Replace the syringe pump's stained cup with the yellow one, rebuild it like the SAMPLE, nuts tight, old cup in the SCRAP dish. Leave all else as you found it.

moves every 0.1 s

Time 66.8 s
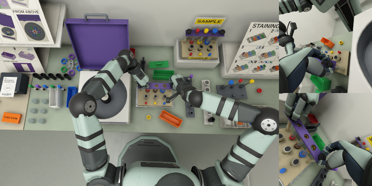C576 R546721315499600499480501598020t513522605i520555605m505556606r492534555e604641261 L504722316499600500421499561022t512480605i521446606m505445606r492466555e455648274

R500499499501492500500t503527489i498486495m500487494r500500497 L500500499501491500500t503475493i498513496m500509496r500500497
R500499499501485500500t502527489i498485495m500486494 L500500499501486500500t504469488i497517494m500513494
R500499500500472500500r500500498 L500500499501472501500e471505494
R500499500500459500500r500500498 L501500499501459501500t505470488m499513494r500500498
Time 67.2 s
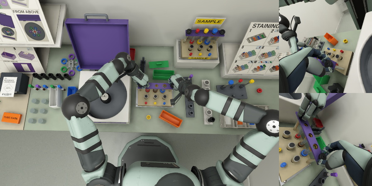C576 R546722315500600498457501590018t513523604i521554605m505555605r492534552e610644259 L503722316498600500408499540019t511478605i520447606m505446605r492466552e447648271

R500499499501453500500r500500498e523520497 L500500499501453500500r500500498
R500499500501451501500 L500500499501452499500t505472489i498515494m500511495r500500498
R500499500501451501500r500500498 L501500500501452500500t505475491i498514495m501510496r500500498
R500499500501451500500 L500500500500451500500t505476492i498513496r500499498
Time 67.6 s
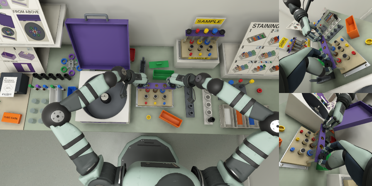C576 R546722315499600498408500539018t513523604i521554605m506555605r492534550e615650259 L504722316498600500405498470018t511478605i521448606m505446605r492466550e432650265

R500499500501451500500 L500500499500451500500t506473490m499511496r500499498
R500499499501451500500r500501498 L500501499501451500500t506471488i496515494m499513494r500499498
R500500499501452500500 L500501499501452501500t507470488i496516494e525486506
R500500499501452500500 L500501499500452501500r500499499
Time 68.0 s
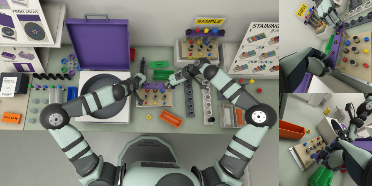C576 R546721315499600499405499468018t513524604i521554605m506555605r492535548e602649267 L504722316499600500449500414018t511477605i520447606m505445605r492465548e436645264

R500500499500451500500 L500502499500451501500r500499499
R500500499500451500500r500501499 L499502499501451501500
R500500499501452500500 L499502499500451501500
R500500499501453499500 L500502498500452501500e568490501
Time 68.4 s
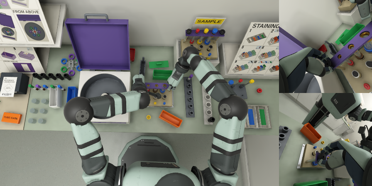C576 R546721315499600499450499413018t513524604i521554605m506555605r492535547e580650273 L504722316499600500518500402018t513477605i520447606m505446605r491464547e459638268

R500500499500461499500 L500502498500459501500e562489493
R500499498500471500500 L500501498500470501500e548493491
R500499498500484500500 L500501498500483501500
hold
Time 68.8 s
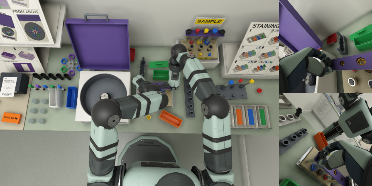C576 R546721315499600499493499400018t513524604i521554605m506555605r492536547e568652273 L504722316499600501559501419019t511477605i520447606m505446605r491464547e478634265

hold
hold
hold
R500500499500507500500t501514496i498492498m500493498 L500500499499506500500t504484496i498509498m500507498
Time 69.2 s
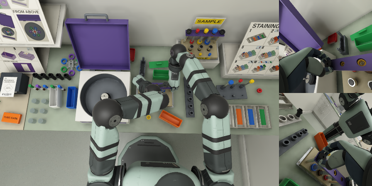C576 R546721315500600499492499400018t513524604i521554605m506555605r492536547e568652273 L504722316499600501558501419019t511477605i520447606m505446605r491464547e479634265

R500500499500516500500t501500500i500500501m500499500 L500499499499516500500t500501500i500501500m500501500
R500500499500533500500t500499500i500501500m500500499 L500499499499533500500i500499500m500499500
R499500499500548500500m500500499 L500500499499547500500
R499500499500553500500t501500500i500501499m500501500 L501500499499553499500t499500499i500499499m500499499
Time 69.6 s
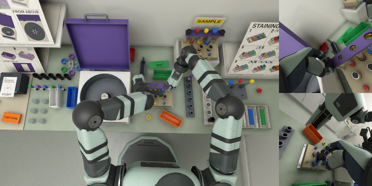C576 R546722315499600499441499420023t512521605i522556606m506557605r492536547e580650273 L504722316498600500508500400023t512479605i521444606m505444605r491464547e465631263

R500499499500553500500t501499500m500501500 L501499498499554499500t499501500m500499500
R500499499500553500500t501496500i500505500m500505500 L500499498499553500500t499504500i500495500m500496500
R500498499500553500500t500495500i499506500m500505500r500499504 L500499498500553500500t500506500i499493499m500492500r500501504
R500499499500553500500t500497500i498505500m500503500r500498506 L500499499500555499500t501503500
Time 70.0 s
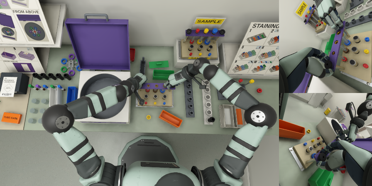C576 R546721315500600499401499486031t513517605i521561605m506562605r492535549e603648266 L504722316498600500435499424033t511484605i520439606m505438605r492465549e441636261

R500499500500555500500i499502500r500499507 L500499500500556499500i499496499m500497500r500501504
R500499500499555500500i499500500 L500500500500556500500t501499500i500501500m500501500r500501505
R500499499499555500500r500500503e513497489 L499500499500556500500m500503500
R500499499500556500500 L499500499499556500500t501499500r500501503
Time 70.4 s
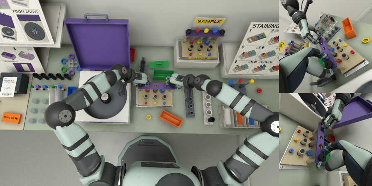C576 R546722315500600498423501563032t513517605i520562605m506562605r492534555e615647258 L503722316498600500400498498033t512483605i520438605m505438605r492466554e439642265

R500499500500556500500 L499500499499556500500r500500502
R499500500500554500500 L499500498499554500500r500500501
R499500499500553499500 L499500498499553500500
R499500499499554499500e439484516 L499500498499554500500
